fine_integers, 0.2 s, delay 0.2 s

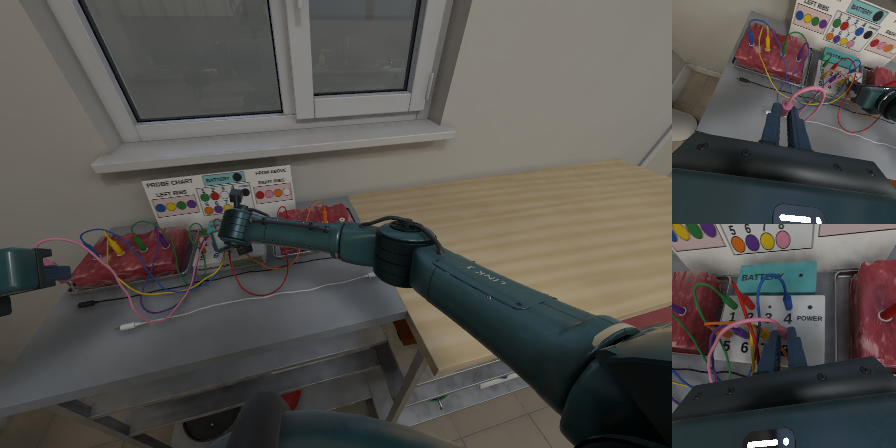R 642 105 71, 68 18 -71, 25 -97 0, 11. L 440 323 231, 70 5 -72, 8 -100 0, 11. Base. Head -14 39. Camera 112 -21 514, 75 -19 -63, -25 -97 0
64245,10545,7051,-27987,-3625,-11430,1080,43987,32345,23068,-28822,-1112,-11726,1079,0,0,0,-2489,6793

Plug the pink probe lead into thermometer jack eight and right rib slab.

64224,10535,5398,-28005,-3623,-11388,0,43997,32349,23060,-28823,-1114,-11724,0,6,-1,-1,-2487,6793
